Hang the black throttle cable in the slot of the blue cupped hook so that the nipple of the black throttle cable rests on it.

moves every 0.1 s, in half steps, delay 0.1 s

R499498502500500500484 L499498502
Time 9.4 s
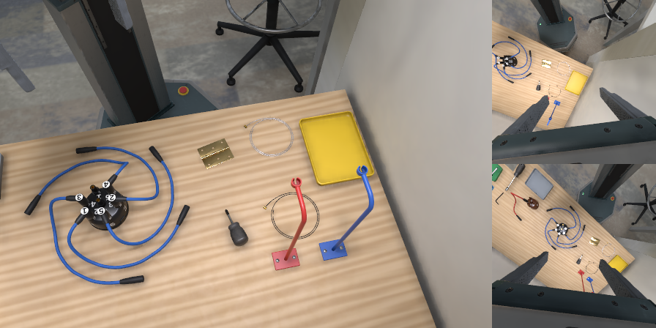C564 R449590331500600500571500570128e371536299 L541585380500600500571500570128e543494462

R505506503500502500500
R513516503500504500479
R532542502498512500500
R552570503498520499485
R569598505497532497500
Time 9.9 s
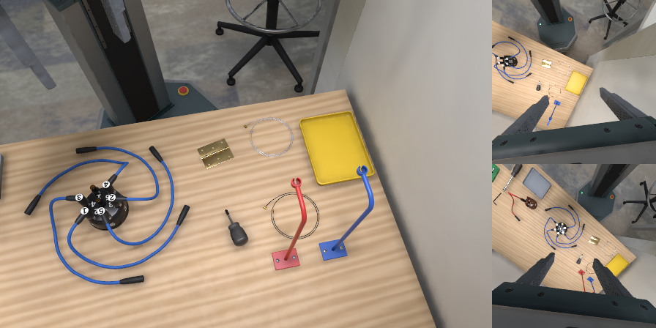C564 R451593330500600500574500567083e373537298 L541585379500600500571500570128e543494462

R583616510497540497484e582542491 L501500504
R585626511495548497500e591546493
R586632513495554495484e599548499
R583634516493560496500e597558500
R581636516493564496485e600566505
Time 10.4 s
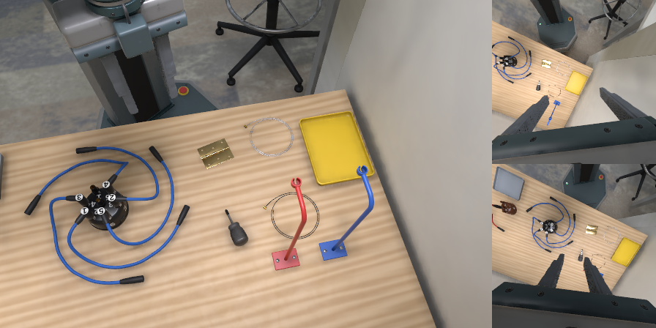C564 R468617331500600497591501543049e389545296 L541585379500600500571500570128e543494462

R579636517493566496500e604574510
R578636515493566496484e601578515
R576636513491566496500e598580520
R575638512491566498500e600584526
R573638510491566498500e600588534
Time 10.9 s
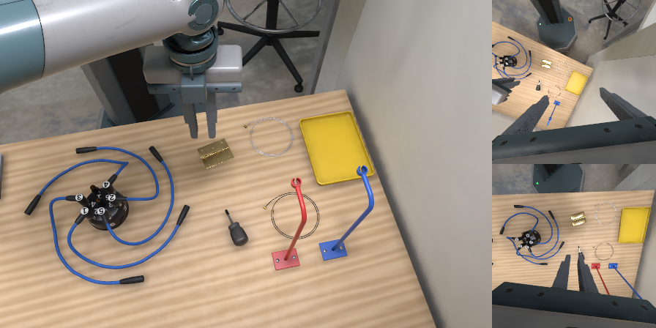C564 R485648334498600492600501494018e413562299 L541585380500600500571500570128e543495462

R572638508493564498500 Le504500493
R569642505493560498500
R570642500494556500497
R567646495494550500500
R563648488494544500500
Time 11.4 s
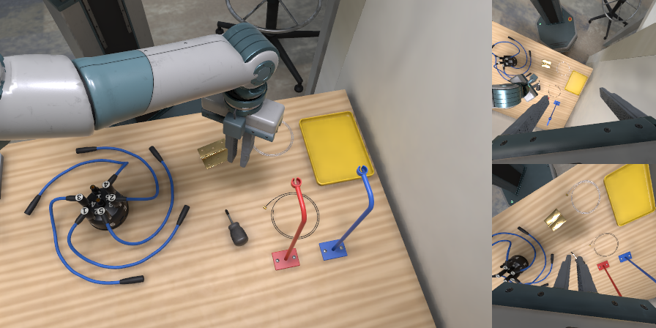C564 R498673334494599490591501458015e428576305 L541585380500600500571500570128e543494462

R558644477496532499500
R552638468498520499500
R543622460
R530604455
R518576458
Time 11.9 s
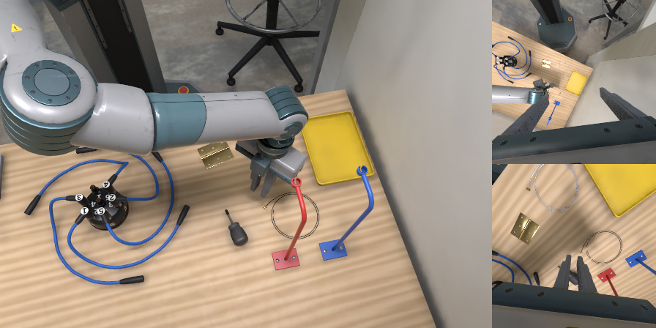C564 R510703328491599490582501442015e441598318 L542585380500600500571500570128e543494462

R510552466
R505528478
hold
hold
R500500498
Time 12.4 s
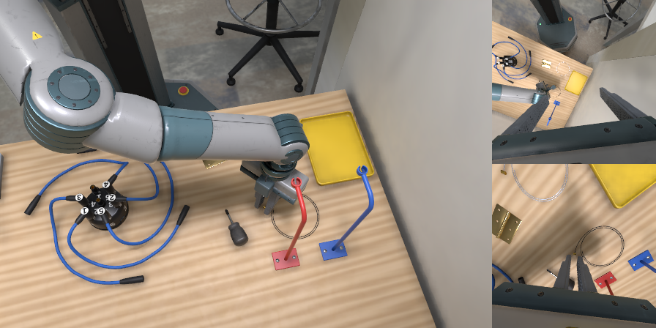C564 R511710324492599489582501442015e442602321 L542585380500600500571500570128e543494462

hold
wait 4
R497496503
hold
R496494501
R496496501
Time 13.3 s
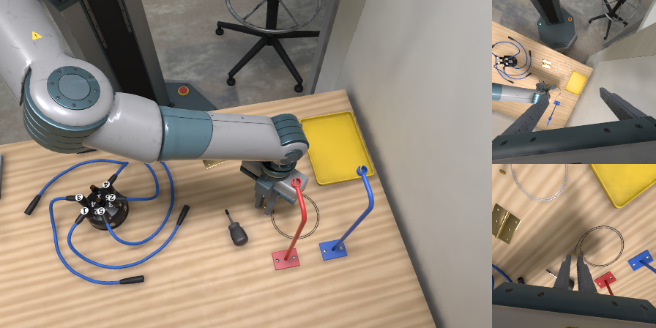C564 R511710324492599489582500442015e442602321 L542585380500600500571500570128e543494462

hold
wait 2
R496502501
R496508501
R496512499
R498514500
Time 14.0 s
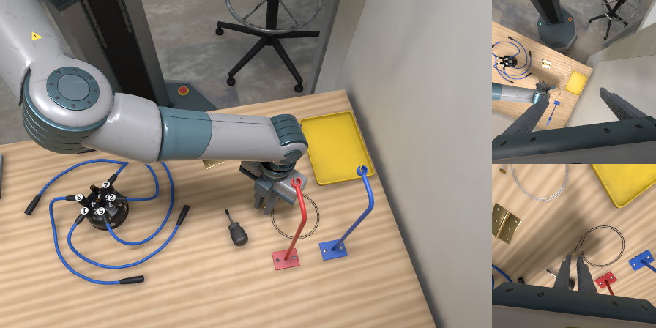C564 R511710324492599489582500442015e442603321 L542585380500600500571500570128e543494462

R498512500
R496512501
R496512501
R496514501
R498514500
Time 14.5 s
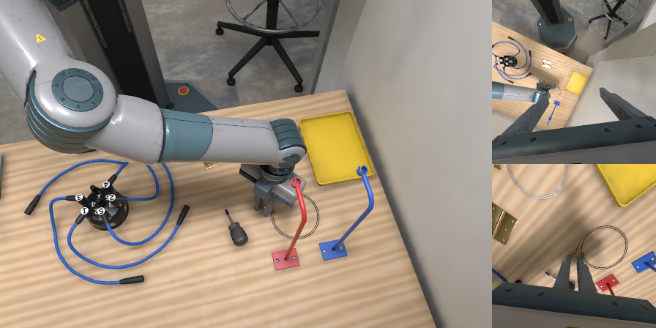C564 R511714323492599489582500442015e442605322 L542585380500600500571500570128e543494462

R498512500
hold
R499504502498500500485
R498498500500500500500
hold
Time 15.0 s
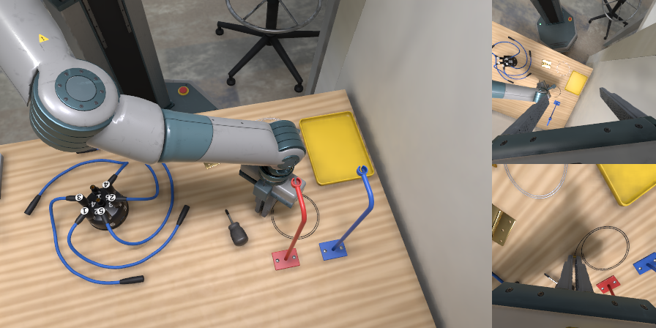C564 R511715323492599488582500442007e442606323 L541585380500600500571500570128e543494462

hold
hold
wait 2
R497490511
R500480523
R505456542500496500500
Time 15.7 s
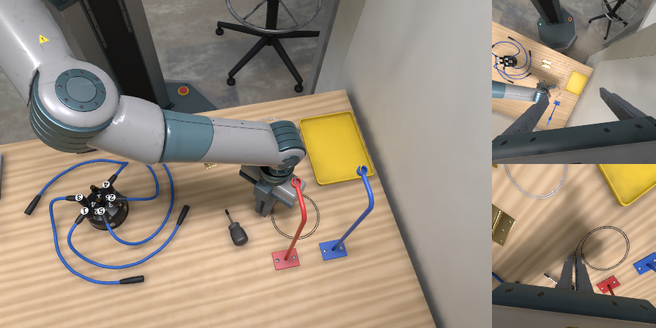C564 R511715324492599489582500442007e442606323 L542585380500600500571500570128e543494462

R512432555500492500500
R524402562500482500500
R535380557500470500500
R546366544497460503500
R551362528487454507500
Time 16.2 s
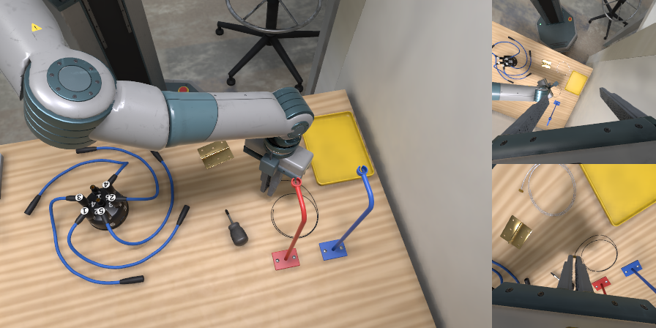C564 R515698334494599488587499451007e446594320 L542585380500600500571500570128e543494462

R555364513470452512500
R556366502452450514500
R556372494434452515500
R555374488421454512500
R553378482413456508500
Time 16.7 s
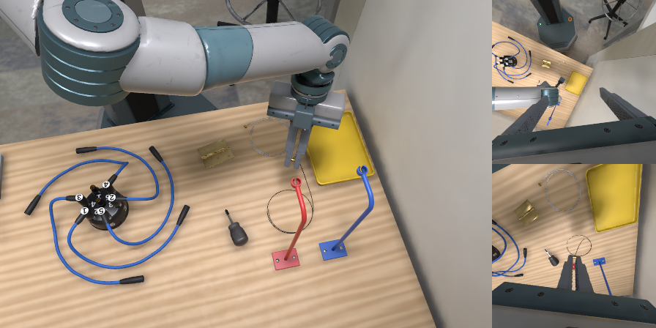C564 R525675336494594465598499480007e457579327 L542585380500600500571500570128e543494462

R554380476410458503500
R554380470408460497500
R555382465412462494500
R554388461421468489500e536484559
R549398456433476490500e522500538
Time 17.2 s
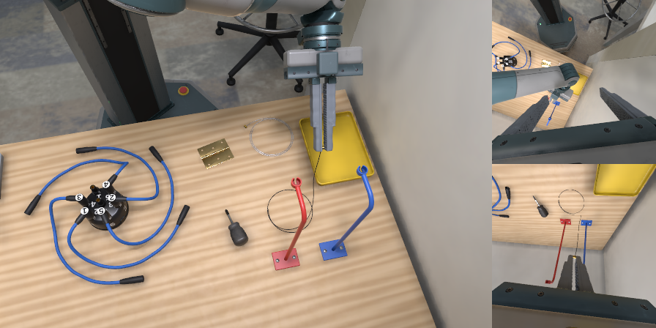C564 R537651331508557418600500510007e473566345 L542585380500600500571500570128e543494462

R540416455452486492500
R532436455469494493500
R521456462
R511474472493498498500
R504486483
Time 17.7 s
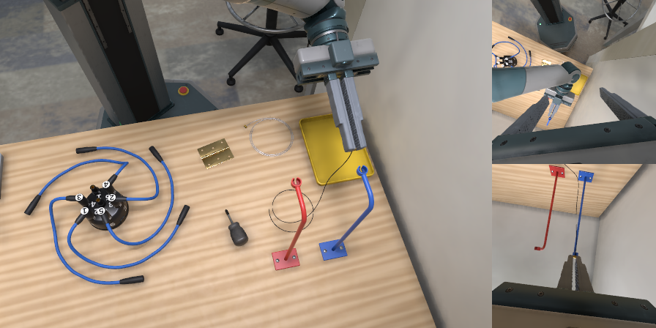C564 R545635322519527406598500520007e475564350 L542585380500600500571500570128e543494462

hold
hold
hold
hold
hold
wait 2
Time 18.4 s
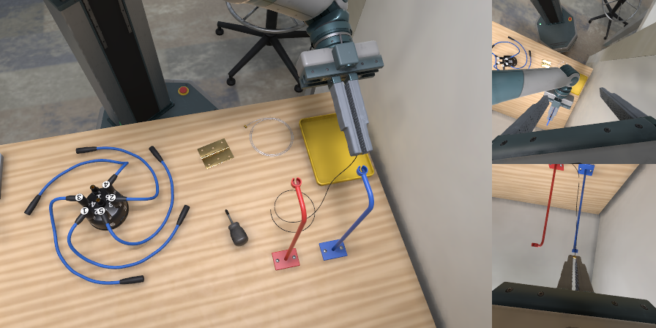C564 R546634320520526406598500521007e475563349 L542585380500600500571500570128e543494462

R494498500
hold
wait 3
R500500494
R503502487
R503504481500498498500
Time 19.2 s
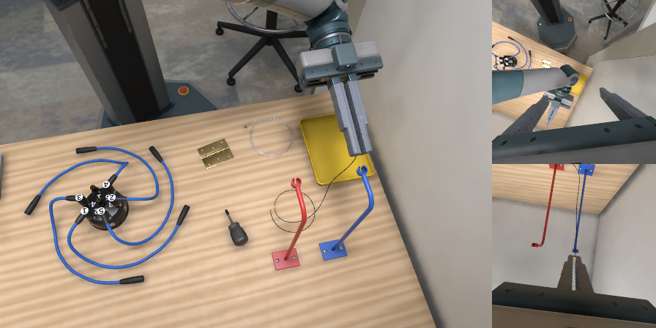C564 R546634319520526406598500521007e475563349 L542585380500600500571500570128e543494462

R503504479
R501502481
R500500485
R501500487
R499498488
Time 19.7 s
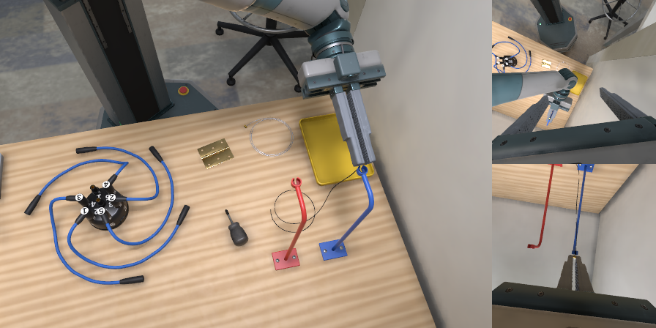C564 R547635315521526406598500522007e474564348 L542585380500600500571500570128e543494462

R499500488
R497500488
hold
hold
hold
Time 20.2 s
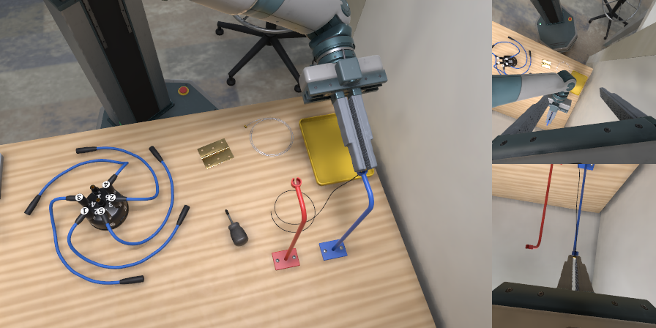C564 R547635313521526406598500522007e474564347 L542585380500600500571500570128e543494462

hold
R496498501500500500523
hold
hold
hold
hold
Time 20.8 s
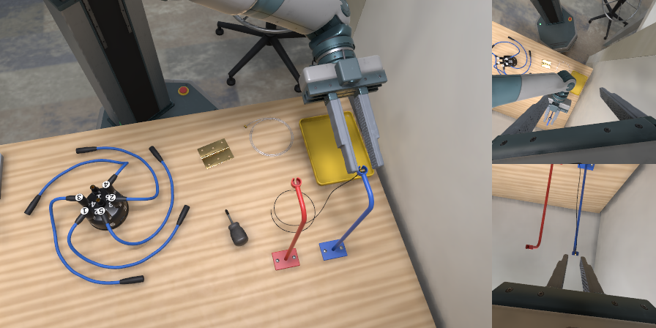C564 R547635313521526406598500522030e474564347 L542585380500600500571500570128e543494462

R495502503
R496510507
R494526510
R496540507
R497548503e499556502
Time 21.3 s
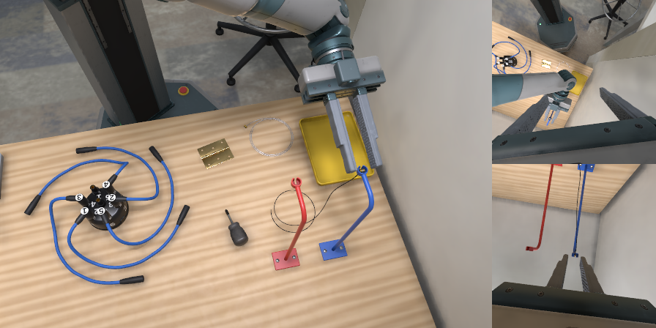C564 R547638314521526406598500522030e474567348 L542585380500600500571500570128e543494462

R497548497e492566494
R496538493e492558492
R496526491
R497512495500500500500
hold
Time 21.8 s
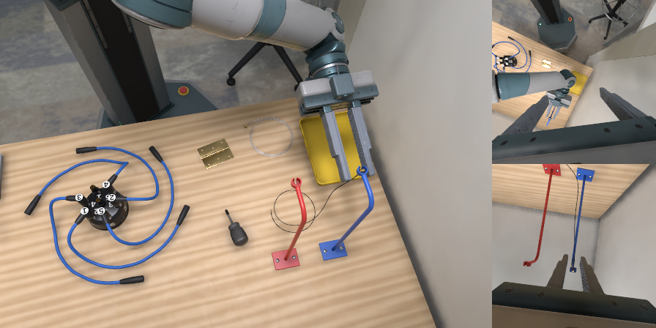C564 R547646314521526406598500522030e473575347 L542585380500600500571500570128e543494462

hold
hold
hold
hold
R496498499500500500470
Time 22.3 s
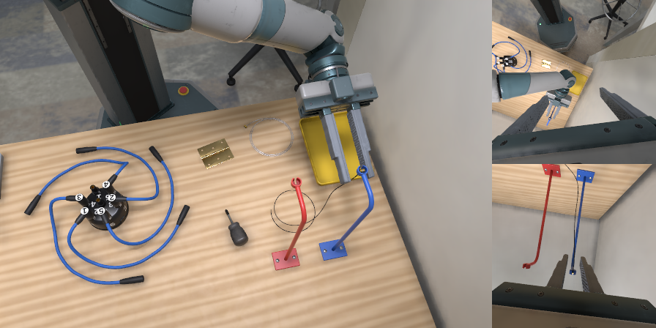C564 R547647313521526406598500522030e473576347 L542585380500600500571500570128e543494462

hold
hold
hold
R498498499
R497500497
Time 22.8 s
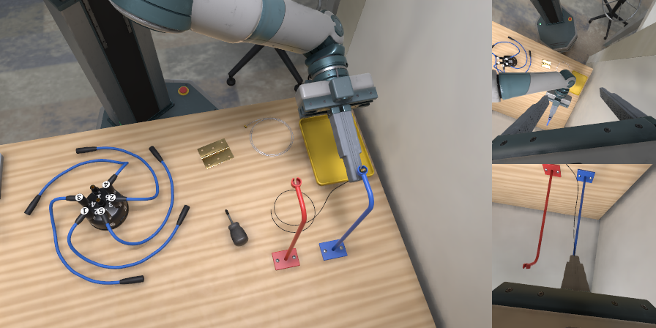C564 R547647313521526406598500522000e473576347 L542585380500600500571500570128e543494462

R499502494
R499504494
hold
hold
hold
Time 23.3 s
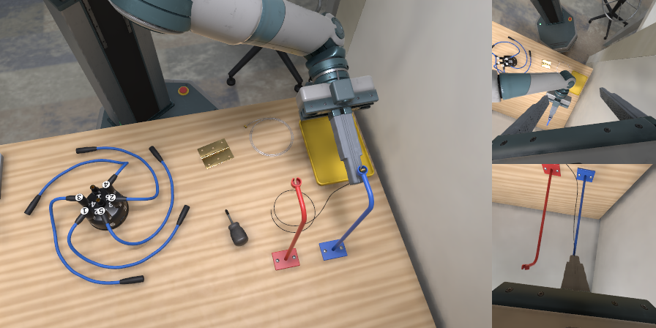C564 R547647312521525406598500522000e473577347 L542585380500600500571500570128e543494462

hold
R496502501502500500520
hold
hold
hold
R496496501500500500510
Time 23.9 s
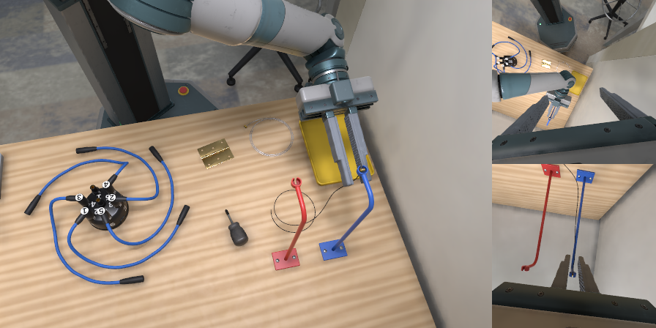C564 R547648312521526406598500522020e473577347 L542585380500600500571500570128e543494462

R494494510
R491494521
R487488545
R482482565
R479472578
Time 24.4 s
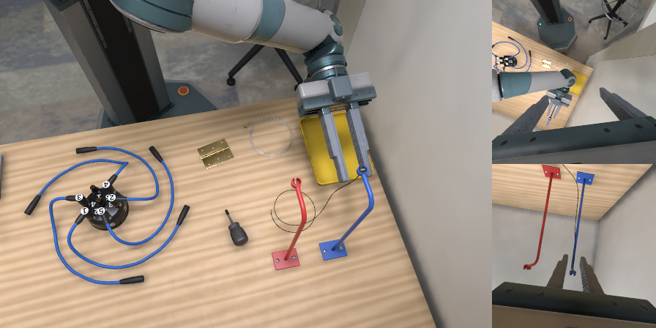C564 R546647316521526406598500522030e474576348 L542585380500600500571500570128e543494462

R477466580
R482468565
R485476547
R490486525
hold
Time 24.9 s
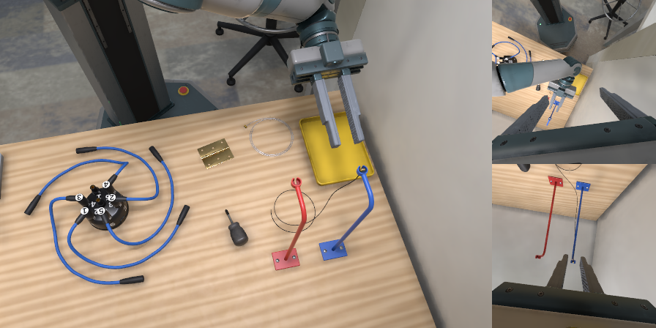C564 R544642329521526406598500522030e476572351 L542585380500600500571500570128e543494462

hold
R496496501
hold
hold
hold
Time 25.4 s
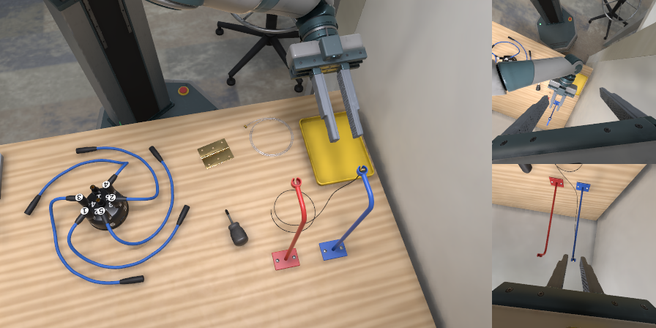C564 R543641331521526406598500522030e476572352 L542585380500600500571500570128e543494462

hold
hold
hold
hold
hold
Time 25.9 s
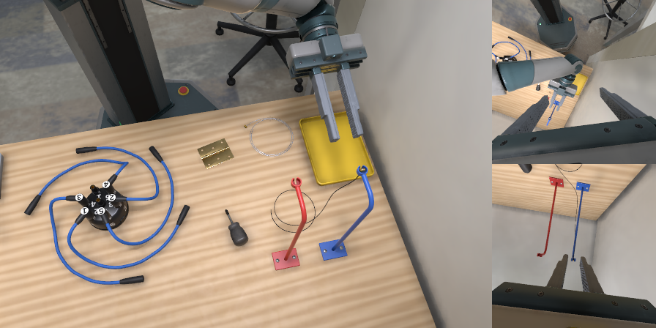C564 R543641331521526406598500522030e476572352 L542585380500600500571500570128e543494462

hold
hold
hold
hold
hold
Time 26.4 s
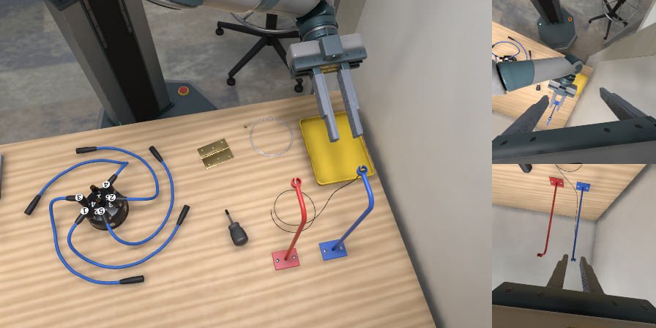C564 R543641331521526406598500522030e476572352 L542585380500600500571500570128e543494462

hold
hold
hold
hold
hold
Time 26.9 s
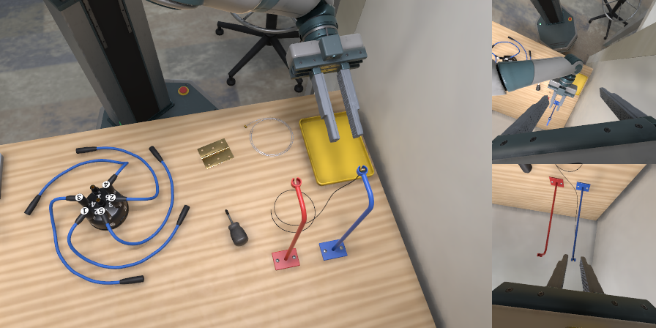C564 R543641331521526406598500522030e476572352 L542585380500600500571500570128e543494462

done
